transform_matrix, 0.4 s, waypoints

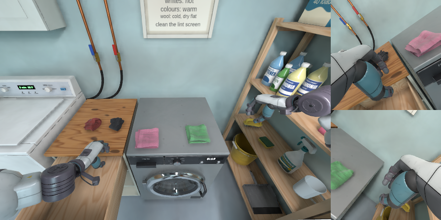R 630 -439 1081, 16 3 -99, 97 18 17, 27, tips 21 34 153, 30 82 154, 6 82 154. L 505 311 918, 33 1 -95, -95 0 -33, 40, tips 22 -28 153, 30 -88 154, 5 -88 154. Base. Head 0 40. Camera 160 0 1517, 76 0 -64, 0 -100 0
right matrix: -0.180 0.970 0.163 0.630 0.984 0.177 0.033 -0.439 0.003 0.166 -0.986 1.081; gripper: 0.027; thumb: 0.021 0.034 0.153; index: 0.030 0.082 0.154; middle: 0.006 0.082 0.154
left matrix: 0.003 -0.945 0.326 0.505 -1.000 -0.002 0.006 0.311 -0.005 -0.326 -0.945 0.918; gripper: 0.040; thumb: 0.022 -0.028 0.153; index: 0.030 -0.088 0.154; middle: 0.005 -0.088 0.154
base: 0.000 0.000 0.000
head: 0.000 0.700

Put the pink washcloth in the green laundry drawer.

right matrix: -0.181 0.970 0.164 0.630 0.984 0.178 0.034 -0.439 0.004 0.167 -0.986 1.081; thumb: 0.021 0.035 0.153; middle: 0.006 0.081 0.155
left matrix: 0.002 -0.977 0.212 0.572 -1.000 -0.002 0.004 0.159 -0.003 -0.212 -0.977 0.928
